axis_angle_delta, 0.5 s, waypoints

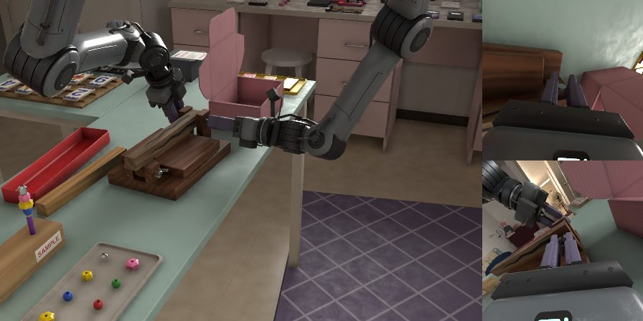R 398 37 85, 66 75 0, 69 -61 -39, 15. L 469 119 82, 33 -28 -90, 68 -59 43, 21. Base. Camera -801 286 624, 86 -22 -47, -26 -97 -1

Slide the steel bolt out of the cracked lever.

right position: 0.0 0.0 0.0; rotation: -0.04 0.97 -0.25 0.2; gripper: 0.0
left position: 1.8 2.1 0.0; gripper: 0.0
base: 0.0 0.0 0.0
